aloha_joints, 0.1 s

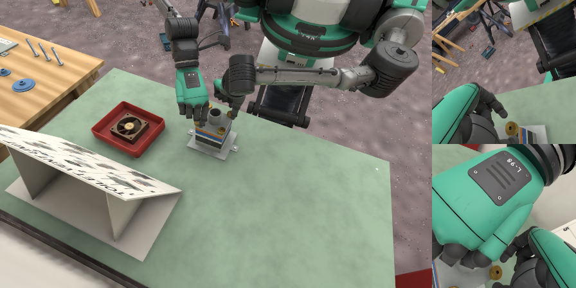R joints 82 82 -73 125 82 -55 10, 461 -235 945, 1 0 -100, 82 57 1, 18, tips 11 23 124, 16 69 125, 7 44 66, -9 40 58, -22 40 53. L joints 96 -7 -85 59 122 -94 -91, 396 -156 946, 1 0 -100, 94 35 1, 18, tips 17 -24 124, 15 -70 126, 7 -44 67, -9 -40 60, -21 -41 54. Torso joints 224. Camera 878 -85 1421, -59 -13 -80, -30 95 7
[1.669, -0.126, -1.490, 1.035, 2.124, -1.639, -1.587, 0.19, 0.017, -0.024, 0.124, 0.015, -0.070, 0.126, 0.007, -0.044, 0.067, -0.009, -0.040, 0.060, -0.021, -0.041, 0.054, 1.435, 1.433, -1.274, 2.185, 1.436, -0.960, 0.171, 0.19, 0.011, 0.023, 0.124, 0.016, 0.069, 0.125, 0.007, 0.044, 0.066, -0.009, 0.040, 0.058, -0.022, 0.040, 0.053, 0.224]

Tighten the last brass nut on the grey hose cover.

[1.738, -0.117, -1.516, 1.040, 2.200, -1.643, -1.584, 0.42, 0.015, -0.007, 0.124, 0.015, -0.087, 0.126, 0.006, -0.044, 0.073, -0.009, -0.039, 0.063, -0.022, -0.041, 0.055, 1.472, 1.437, -1.243, 2.184, 1.484, -1.011, 0.160, 0.42, 0.014, 0.007, 0.124, 0.015, 0.086, 0.125, 0.007, 0.044, 0.072, -0.010, 0.040, 0.063, -0.021, 0.038, 0.056, 0.223]
